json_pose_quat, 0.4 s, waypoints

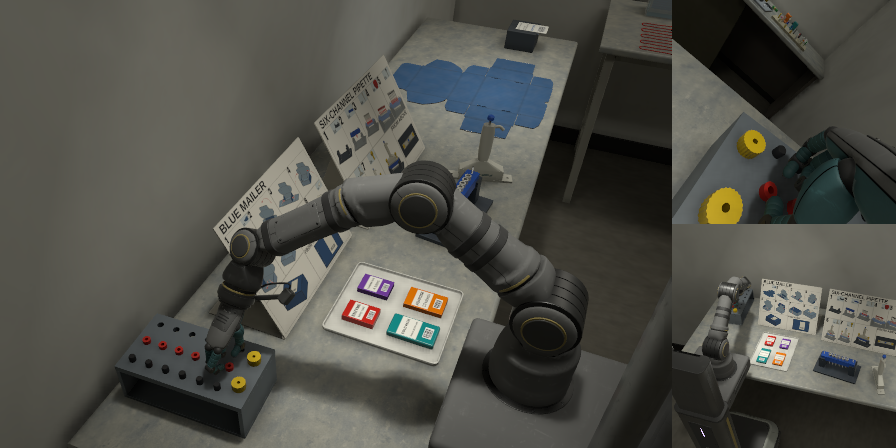R 548 163 103, 0 0 -100, 19 98 0, 13, tips 14 22 90, 14 57 92, 6 37 62. Base. Camera 104 736 991, 30 -72 -63, -92 -40 2
{"arm": {"position": [0.548, 0.163, 0.103], "rotation": [0.000, -0.094, -0.996, -0.001], "gripper": 0.013, "thumb": [0.014, 0.022, 0.090], "index": [0.014, 0.057, 0.092], "middle": [0.006, 0.037, 0.062]}, "base": [0.000, 0.000, 0.000]}

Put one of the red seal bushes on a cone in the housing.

{"arm": {"position": [0.548, 0.163, 0.087], "gripper": 0.008, "thumb": [0.014, 0.026, 0.090], "index": [0.014, 0.053, 0.092], "middle": [0.006, 0.037, 0.061]}}
